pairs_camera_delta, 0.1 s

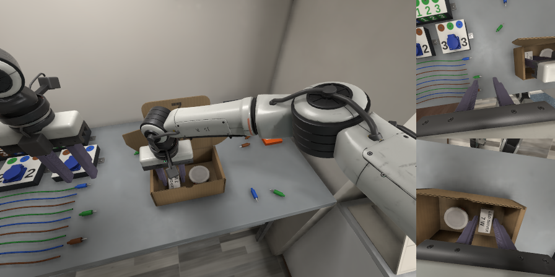R -109 130 605, -2 62 79, -98 15 -15, 45. L -305 85 455, 0 70 72, 98 -15 14, 44. Base. Camera 546, 0 -70 -72

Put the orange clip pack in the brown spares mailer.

R: position x=+0 y=-5 z=-5 grip=+5 | L: position x=+0 y=+0 z=+0 | base forward=+0 left=+0 turn_left=+0.0
